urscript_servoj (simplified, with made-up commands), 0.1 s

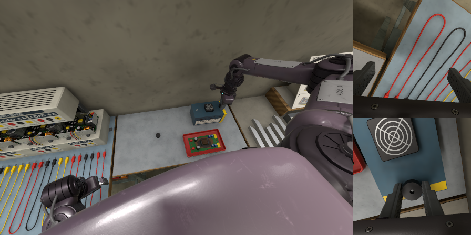R joints 81 69 -107 80 -64 1 -143, 451 -469 120, 0 0 -100, 90 -43 0, 29. L joints -40 11 2 137 11 -91 5, 278 289 132, 10 15 -98, -18 97 13, 110. Torso joints 872. Base. Camera 117 -29 749, 49 -21 -85, -39 -92 0
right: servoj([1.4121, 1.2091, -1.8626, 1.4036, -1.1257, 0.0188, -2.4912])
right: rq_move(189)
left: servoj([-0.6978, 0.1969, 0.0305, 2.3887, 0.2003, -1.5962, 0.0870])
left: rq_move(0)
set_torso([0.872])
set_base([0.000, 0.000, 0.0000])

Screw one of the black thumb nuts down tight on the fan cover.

right: servoj([1.4063, 1.2104, -1.8548, 1.4070, -1.1268, 0.0098, -2.4372])
right: rq_move(214)
set_base([0.000, 0.000, 0.0003])
